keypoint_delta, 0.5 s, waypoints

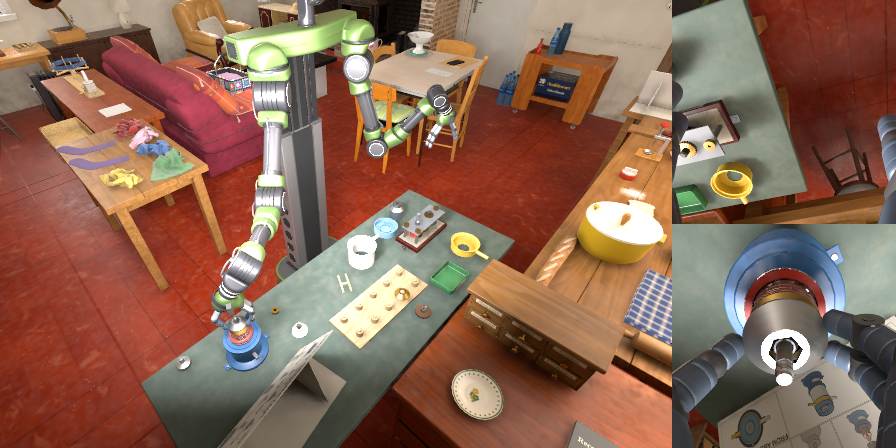R -337 937 615, -1 100 0, 93 0 36, 51, tips 0 -35 145, 12 34 147, -12 34 146. L 477 808 1498, 0 100 0, 92 0 40, 126, tips 0 75 145, 12 -74 147, -12 -74 147. Base. Camera 1875, -2 66 75, 100 3 0

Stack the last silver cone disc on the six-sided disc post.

R499505496514501513488499502t500503499i500497500m500497500 L500500500 B500500500
